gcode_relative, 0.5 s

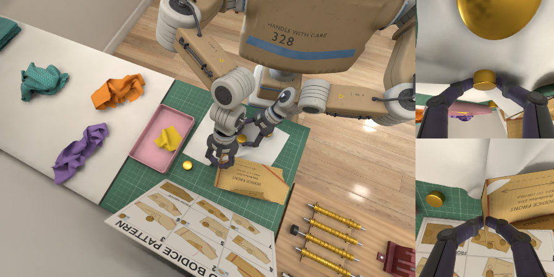R 540 -184 879, 34 -3 -94, 10 100 0, 0, tips 0 -5 146, 0 6 146. L 401 -124 798, 35 -51 -79, 83 56 0, 28, tips 0 23 145, 0 -22 146. Base. Camera 674 -141 1522, -32 -15 -94, -24 97 -7

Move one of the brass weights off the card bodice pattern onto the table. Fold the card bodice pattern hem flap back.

T1 G91 G1 X9.9 Y-3.5 Z0.9 A0.1 B0.1 C-1.4 S0.0
T2 G91 G1 X0.0 Y0.0 Z0.0 A0.0 B0.0 C0.0 S13.8
